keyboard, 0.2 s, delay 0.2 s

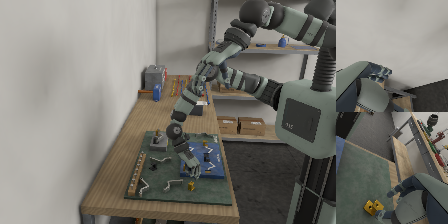R 112 676 956, 0 100 0, 71 0 -71, 17, tips 13 18 105, 13 60 106, 6 36 62, -8 34 56. L 114 198 658, 0 100 0, 90 0 43, 81, tips 13 10 103, 18 -89 104, 3 -89 105, -11 -90 102. Base. Camera 1613, 1 38 93, 100 -2 0

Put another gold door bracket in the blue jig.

R> f2 L> w1
